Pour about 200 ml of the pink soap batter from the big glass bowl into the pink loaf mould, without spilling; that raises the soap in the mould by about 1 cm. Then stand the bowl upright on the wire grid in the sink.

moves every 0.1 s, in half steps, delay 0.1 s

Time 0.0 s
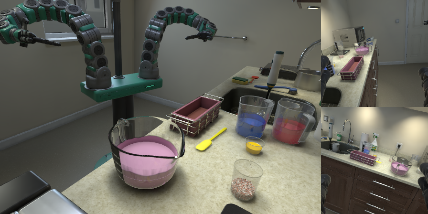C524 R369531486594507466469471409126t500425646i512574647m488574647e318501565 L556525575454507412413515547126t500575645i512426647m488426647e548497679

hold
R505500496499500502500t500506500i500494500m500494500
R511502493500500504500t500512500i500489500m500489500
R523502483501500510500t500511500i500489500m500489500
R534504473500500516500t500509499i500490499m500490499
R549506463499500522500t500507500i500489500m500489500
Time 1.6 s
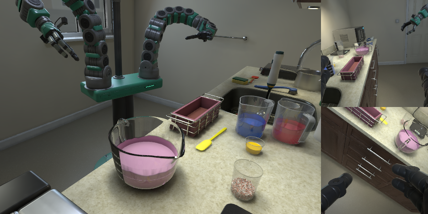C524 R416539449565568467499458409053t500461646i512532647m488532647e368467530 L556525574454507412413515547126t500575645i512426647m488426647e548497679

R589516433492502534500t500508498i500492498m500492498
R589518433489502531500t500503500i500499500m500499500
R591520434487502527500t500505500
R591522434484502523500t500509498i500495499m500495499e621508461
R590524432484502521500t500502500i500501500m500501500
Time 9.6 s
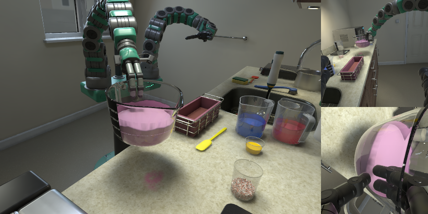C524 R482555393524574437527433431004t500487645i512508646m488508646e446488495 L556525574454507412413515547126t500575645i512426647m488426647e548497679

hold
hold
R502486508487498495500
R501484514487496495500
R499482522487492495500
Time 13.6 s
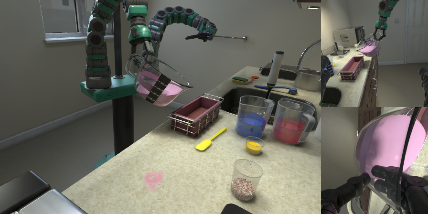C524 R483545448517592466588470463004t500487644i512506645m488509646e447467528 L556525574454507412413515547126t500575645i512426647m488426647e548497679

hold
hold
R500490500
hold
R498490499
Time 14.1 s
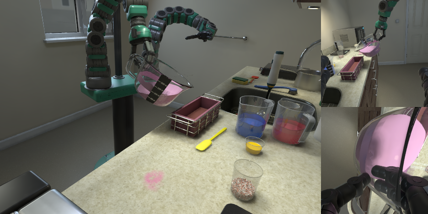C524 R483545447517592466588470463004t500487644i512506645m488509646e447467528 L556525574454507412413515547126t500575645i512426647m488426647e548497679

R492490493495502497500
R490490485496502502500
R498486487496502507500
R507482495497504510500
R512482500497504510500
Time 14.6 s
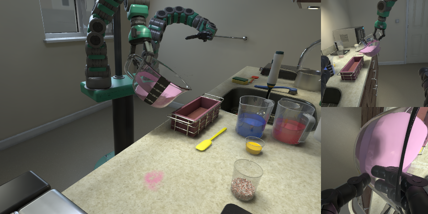C524 R482544445509594466589477461003t500487644i512506645m488509646e451469526 L556525574454507412413515547126t500575645i512426647m488426647e548497679

R514480499495504509500
R513484501495502509500
R512484500496502507500t500529484i500482490m500476487
R508488502496502502500
R506490501497502501500
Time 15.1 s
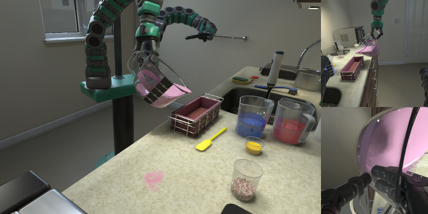C524 R485542445495594466590490458003t500488644i512506645m488511647e458473524 L556525574454507412413515547126t500575645i512426647m488426647e548497679

R507488500497500498500m500477488
R504488500497500498500
hold
hold
R502488501496500495500
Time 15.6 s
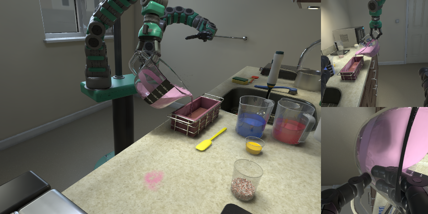C524 R486542445492594466591493458003t500488644i512506645m488511647e459474523 L556525574454507412413515547126t500575645i512426647m488426647e548497679

hold
hold
hold
R503488502498500496500
hold
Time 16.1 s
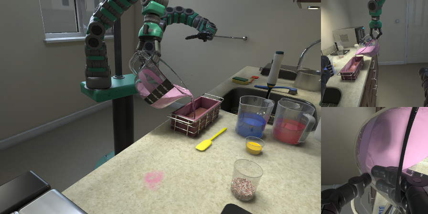C524 R486542445491594466591494458003t500488644i512506645m488511647e460474522 L556525574454507412413515547126t500575645i512426647m488426647e548497679

R502490501496500495500
hold
hold
hold
hold
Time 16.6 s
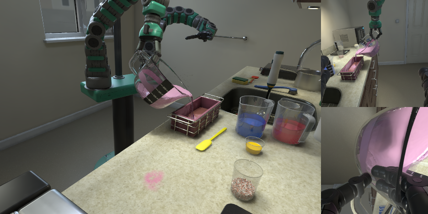C524 R487542445491594466590494458003t500488644i512506645m488512647e460474522 L556525574454507412413515547126t500575645i512426647m488426647e548497679

R503488502498500496500
R506488501497502498500
R506488501497502498500
R503490502497500498500
R500492500497500498500
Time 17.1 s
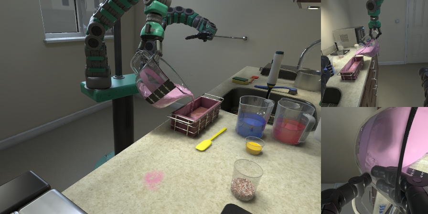C524 R488541445489593466590495457003t500488644i512506645m488512647e461475521 L556525574454507412413515547126t500575645i512426647m488426647e548497679

R502492501
R501492503498500496500
R501490503498500496500
R502490501
R504490500498500496500
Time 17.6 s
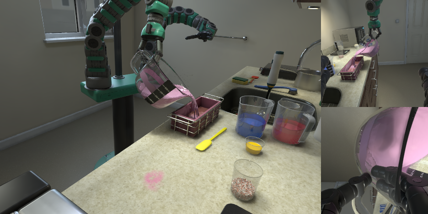C524 R488541445487593466590497457003t500488644i512506645m488512647e462476521 L556525574454507412413515547126t500575645i512426647m488426647e548497679

hold
hold
R502488501496500495500
R503488502
R503490502
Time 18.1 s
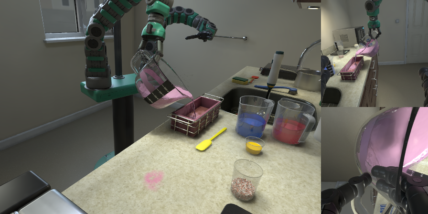C524 R488541444486593466590498457003t500489644i512506645m488512647e462476520 L556525574454507412413515547126t500575645i512426647m488426647e548497679

R502490501498500496500
hold
R502490501496500495500
hold
Rm500475487
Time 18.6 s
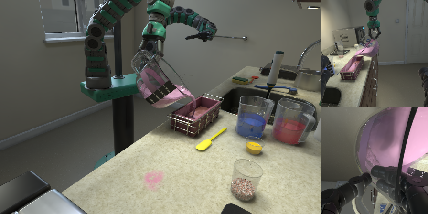C524 R488541444486593466590499457003t500489644i512506645m488512647e462476520 L556525574454507412413515547126t500575645i512426647m488426647e548497679

R502490501498500496500
R503490502497500498500
R503490502497500498500
R503490502
R502490501498500496500
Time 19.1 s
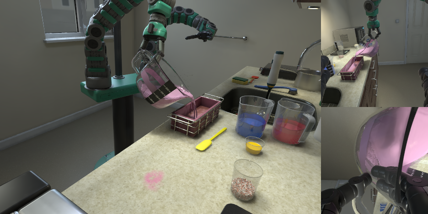C524 R489541444484593466590500457003t500489644i512506645m488512647e463477519 L556525574454507412413515547126t500575645i512426647m488426647e548497679

hold
R501490503498500496500
R502490501497500498500
R503490502
R502490501498500496500
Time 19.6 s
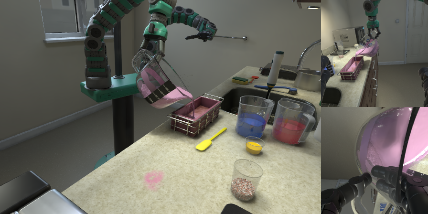C524 R489541444483593466590501457003t500489644i512506645m488512647e463478518 L556525574454507412413515547126t500575645i512426647m488426647e548497679

R502490501
R502490501498500496500
hold
hold
hold
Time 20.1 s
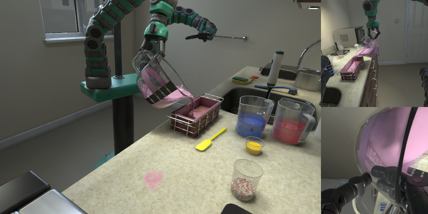C524 R489541444482593467590502457003t500489644i512506645m488512647e463478518 L556525574454507412413515547126t500575645i512426647m488426647e548497679

R499490502497500494500
R496492502496500491500
R492494502496498486500
R485498503498498480500
R482498503496496475500
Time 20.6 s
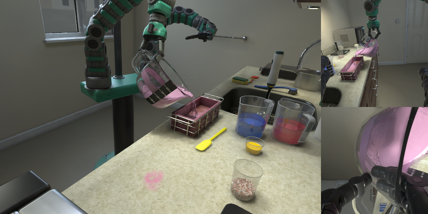C524 R488542444489593466591495458003t500489644i512506645m488512647e461475521 L556525574454507412413515547126t500575645i512426647m488426647e548497679

R478500506495496472500
R474498506496496468500
R474498506496494463500
R476498505496494463500
R483496506496492463500
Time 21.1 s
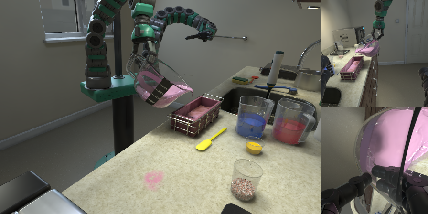C524 R482544445513593465589474462003t500489644i512506645m488512647e447468526 L556525574454507412413515547126t500575645i512426647m488426647e548497679

R494500510497492466500
R509500517498492467500
R528498523497492468500
R543498529496492470500e472500496
R563500536496492475500e493504500
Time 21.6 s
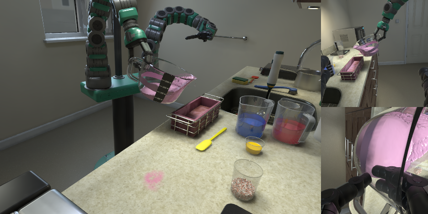C524 R485546449538587467582452468003t500488645i512507645m488511647e435466526 L556525574454507412413515547126t500575645i512426647m488426647e548497679

R576498541495492476500
R588500548495492476500
R591504550497492477500
R594502549499492478500
R594502549499492478500
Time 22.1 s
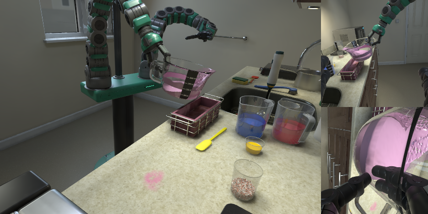C524 R511550461553580470576440475003t500488645i512507645m488510646e441468529 L556525574454507412413515547126t500575645i512426647m488426647e548497679

R595500547497492477500
R595500547497490477500
R596502546496490479500
R597504539498492480500
R598506533498494480500
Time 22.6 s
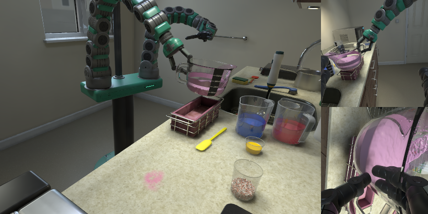C524 R537553473563574475571433481004t500488645i512507645m488510646e453473529 L556525574454507412413515547126t500575645i512426647m488426647e548497679

R599506529498494483500
R600506523497494485500e564532486
R601510516t500530483m500479489e571538485
R605504509495496488500e570540482
R604506507e570544478
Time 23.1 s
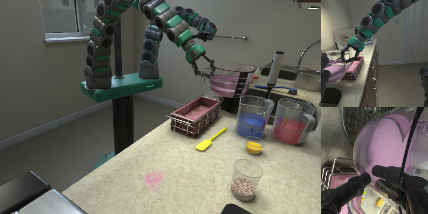C524 R565558480566572478570431484003t500488645i512507645m488510646e473482530 L556525574454507412413515547126t500575645i512426647m488426647e548497679

R604506507496496486500e569548480
R605508509496496486500
R600510506496496486500
R598516505
R588530504498496487500m500478488
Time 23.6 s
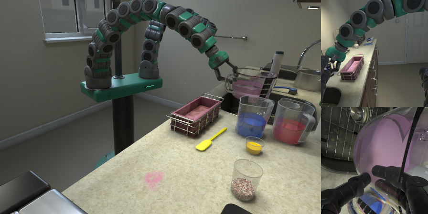C524 R590565482567572479571431486004t500487645i512507645m488510646e493498527 L556525574454507412413515547126t500575645i512426647m488426647e548497679

R579546506498494487500
R566562505
R556572507500496488500
R540582507
R530588508
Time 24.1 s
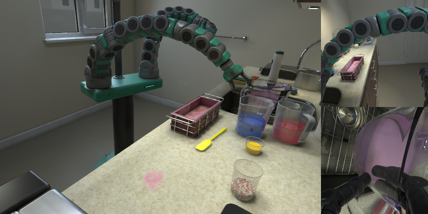C524 R607582482568571481570430488004t500487645i512507645m488510646e505516520 L556525574454507412413515547126t500575645i512426647m488426647e548497679

R522582506
R516574504499498490500
R510554503
R508540502
R506528501
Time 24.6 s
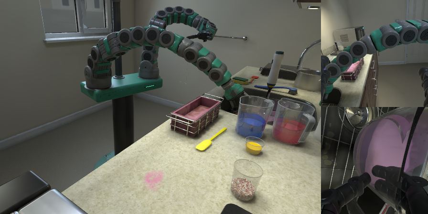C524 R610603483568571481570429489004t500487645i512507645m488510646e510529518 L556525574454507412413515547126t500575645i512426647m488426647e548497679

R506514501
R504498500
hold
hold
hold
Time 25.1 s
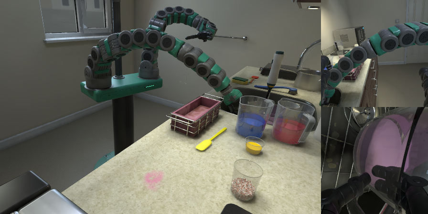C524 R610607483568571481570429488004t500487645i512507645m488510646e510531518 L556525574454507412413515547126t500575645i512426647m488426647e548497679

R506490501501500489500
R506490501502500488500
hold
hold
R506490501500498491500
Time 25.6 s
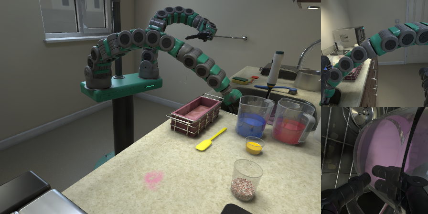C524 R610607483569570482569428487004t500487645i512507645m488510646e510531518 L556525574454507412413515547126t500575645i512426647m488426647e548497679

R506488501501498489500
hold
hold
R505490499
hold
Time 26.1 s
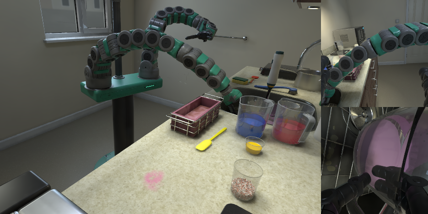C524 R610607483570570484568428487004t500487645i512507645m488510646e509532517 L556525574454507412413515547126t500575645i512426647m488426647e548497679

hold
hold
hold
R505490499
hold
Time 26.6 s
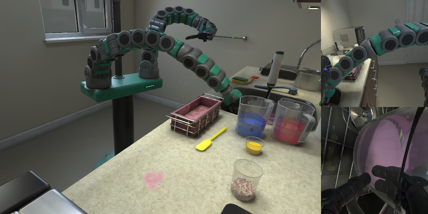C524 R610607483570570484568428487004t500487645i512507645m488510646e509532517 L556525574454507412413515547126t500575645i512426647m488426647e548497679

hold
hold
hold
hold
hold
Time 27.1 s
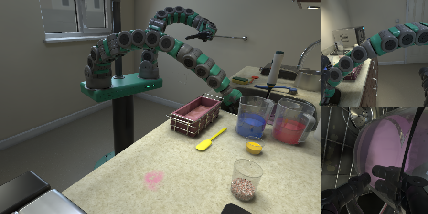C524 R611607483570570484568428487004t500487645i512507645m488510646e509532517 L556525574454507412413515547126t500575645i512426647m488426647e548497679

hold
hold
R504492500500500491500
R504496500
R505502499502500492500
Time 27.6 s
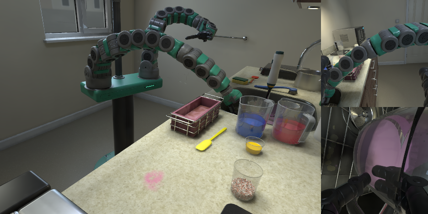C524 R610608483570570484568428486004t500487645i512507645m488510646e509532516 L556525574454507412413515547126t500575645i512426647m488426647e548497679

R505508499502500492500
R505510499503500490500
R505508499503500490500
R504504498502500492500
R504500498502500492500
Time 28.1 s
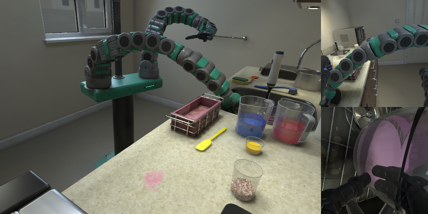C524 R611612483570570486568429484003t500488645i512507645m488510646e509536514 L556525574454507412413515547126t500575645i512426647m488426647e548497679

R503500499
hold
hold
R504498498
hold
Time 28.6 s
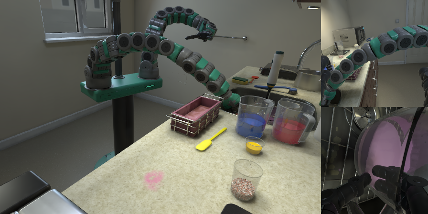C524 R611612483571569487567428484003t500488645i512507646m488510646e509536514 L556525574454507412413515547126t500575645i512426647m488426647e548497679

R505504499502500504500t500527485i500482490m500480490
Rt500513495i500492496m500491496
Rt500499500i500501500m500499500
Rt500498500m500501500 L500500500
Rt500498500i500501500
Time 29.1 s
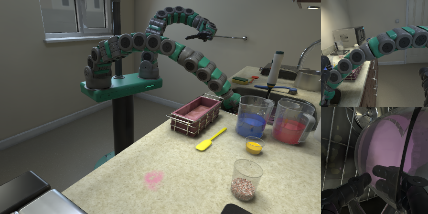C524 R611612483569572487570430484007t500487645i512509646m488512647e511536514 L556525574454507412413515547126t500575645i512426647m488426647e548497679

Rt500498500i500502500m500500499 L500500500
Rt500496500i500503499m500502499
Rt500489501i500514500m500510500
Rt500481501i500519501m500518500
Ri500518501m500520500
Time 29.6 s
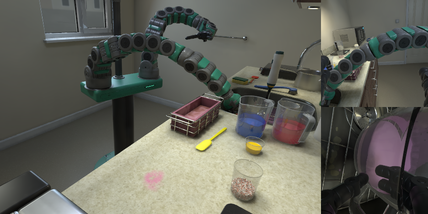C524 R611613483569571487569429483023t500478645i512517646m488519646e510536514 L556525574454507412413515547126t500575645i512426647m488426647e548497679

Rt500492500m500511500
Rt500499500m500503500
hold
hold
Rm500499500
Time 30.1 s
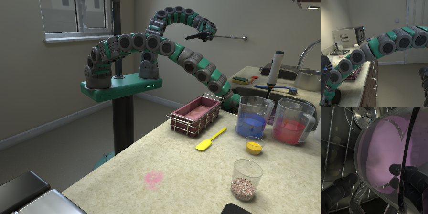C524 R611613483570571487569429483047t500467645i512531647m488532647e510536514 L556525574454507412413515547126t500575645i512426647m488426647e548497679

hold
hold
hold
hold
hold
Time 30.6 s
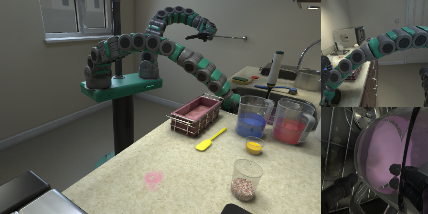C524 R611613483570571487569429483047t500468645i512531647m488532647e510536514 L556525574454507412413515547126t500575645i512426647m488426647e548497679

hold
R500494500
R497484501
R495466501
R492448502
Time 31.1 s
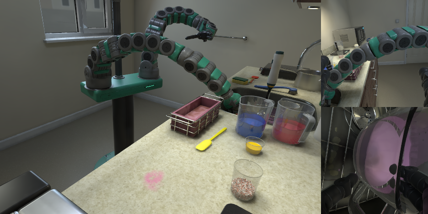C524 R611609483570571487569429483047t500468645i512531647m488532647e509534514 L556525574454507412413515547126t500575645i512426647m488426647e548497679

R489430503
R485418503
R479412504500498504500
R474406506500498509500
R466400508501498514500
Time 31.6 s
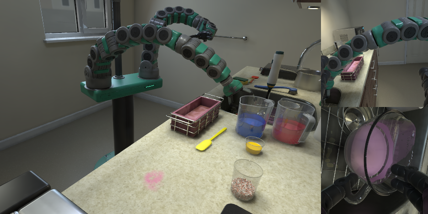C524 R607590484569572487570430484047t500468645i512532647m488532647e504517518 L556525574454507412413515547126t500575645i512426647m488426647e548497679

R458400506502498517500
R453396505501496519500
R452394507500496521500
R455402506501496519500
R460416505502496517500
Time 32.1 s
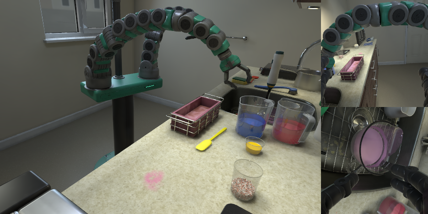C524 R594561487556582489581443486047t500468645i512532647m488532647e497499521 L556525575454507412413515547126t500575645i512426647m488426647e548497679

R470434504501498514500
R478458501501498510500
R489478499
R497494498501500503500
R500500500
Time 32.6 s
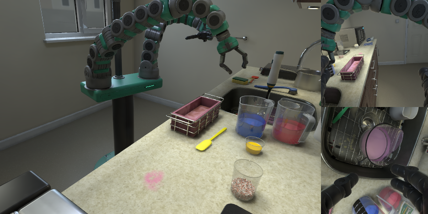C524 R589551487551586490585448487047t500468645i512532647m488532647e495495519 L556525574454507412413515547126t500575645i512426647m488426647e548497679

hold
hold
hold
hold
hold
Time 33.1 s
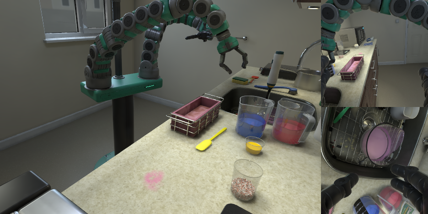C524 R589551487550586490585449487047t500468645i512532647m488532647e496496519 L556525574454507412413515547126t500575645i512426647m488426647e548497679

hold
hold
hold
hold
hold
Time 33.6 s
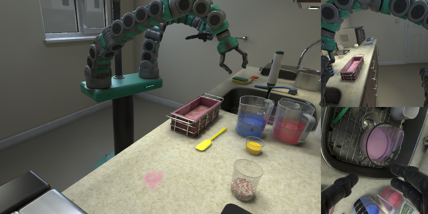C524 R589551487550586490585449487047t500468645i512532647m488532647e496495519 L556525574454507412413515547126t500575645i512426647m488426647e548497679

hold
hold
hold
hold
